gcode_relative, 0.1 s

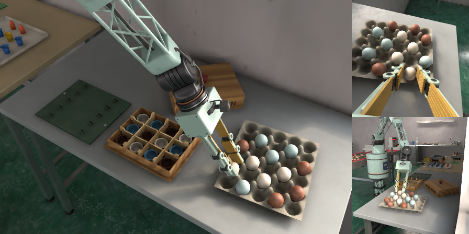R 730 -732 52, 7 -55 -83, -99 -12 0, 39. Base. Camera 128 -903 876, 59 36 -72, 53 -85 1

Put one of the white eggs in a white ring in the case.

G91 G1 X0.2 Y0.3 Z5.2 A0.0 B0.0 C0.0 S34.3
